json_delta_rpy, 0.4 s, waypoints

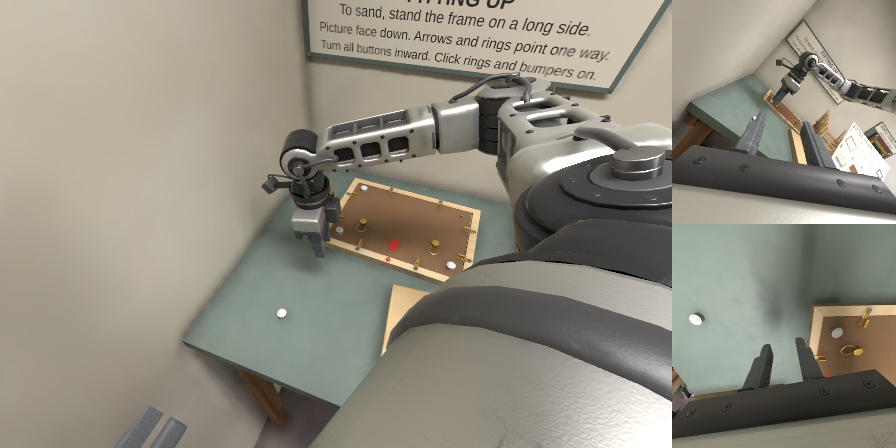R 384 -333 70, -10 -7 -99, 52 -85 1, 33. L 283 18 151, 36 -93 0, -78 -30 55, 49. Base. Head -47 46. Camera 95 -59 539, 47 -51 -72, -73 -68 0

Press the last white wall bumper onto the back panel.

{"right": {"position": {"x": -34.6, "y": 118.2, "z": -20.8}, "rotation": {"roll": 3.9, "pitch": -5.5, "yaw": 32.2}, "grip": 0.29}, "left": {"position": {"x": -0.3, "y": -0.1, "z": 0.3}}, "base": {"forward": -0.1, "left": 0.0, "turn_left": 0.0}, "head": {"pan": 0.3, "tilt": 0.0}}
